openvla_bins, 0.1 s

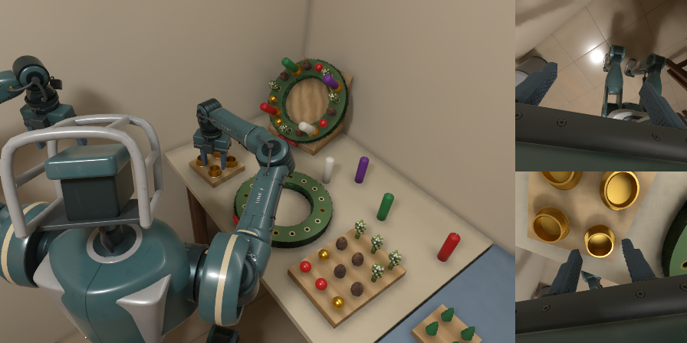R -143 -26 1260, -1 73 68, 97 19 -18, 54. L -502 -65 976, -2 73 68, 98 14 -12, 110. Base. Camera 1716, 2 -73 -68

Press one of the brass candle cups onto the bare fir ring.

128 128 128 128 128 128 125 128 128 128 128 128 128 255 128 128 128
